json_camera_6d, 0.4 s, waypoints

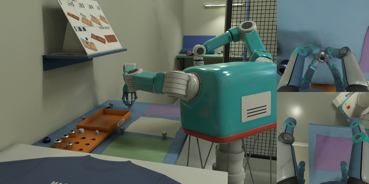R 359 -35 1733, 1 98 22, -84 13 -53, 126, tips 0 -73 123, 72 0 123, 0 72 123, -72 0 123. L -53 70 1745, -1 96 28, 89 -12 44, 19, tips 0 15 123, 17 0 123, 0 -17 123, -17 0 123. Base. Camera 488, -1 -98 -22
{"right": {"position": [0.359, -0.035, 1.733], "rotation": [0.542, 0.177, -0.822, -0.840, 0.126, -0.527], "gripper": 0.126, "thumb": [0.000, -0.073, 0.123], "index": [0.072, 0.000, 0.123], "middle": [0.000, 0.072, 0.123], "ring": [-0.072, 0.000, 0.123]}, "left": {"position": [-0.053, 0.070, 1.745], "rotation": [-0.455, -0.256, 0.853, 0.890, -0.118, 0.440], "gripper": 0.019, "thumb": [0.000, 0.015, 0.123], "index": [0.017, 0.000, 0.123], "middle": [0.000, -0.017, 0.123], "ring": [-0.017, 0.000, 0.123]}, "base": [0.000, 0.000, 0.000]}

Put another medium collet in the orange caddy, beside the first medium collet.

{"right": {"position": [0.359, -0.035, 1.732], "rotation": [0.542, 0.178, -0.821, -0.840, 0.125, -0.527], "gripper": 0.126, "thumb": [0.000, -0.073, 0.123], "index": [0.072, 0.000, 0.123], "middle": [0.000, 0.072, 0.123], "ring": [-0.072, 0.000, 0.123]}, "left": {"position": [-0.056, 0.041, 1.715], "rotation": [-0.456, -0.256, 0.853, 0.890, -0.118, 0.440], "gripper": 0.005, "thumb": [0.000, 0.004, 0.117], "index": [0.002, 0.000, 0.115], "middle": [0.000, -0.001, 0.115], "ring": [-0.001, 0.000, 0.114]}, "base": [0.000, 0.000, 0.000]}
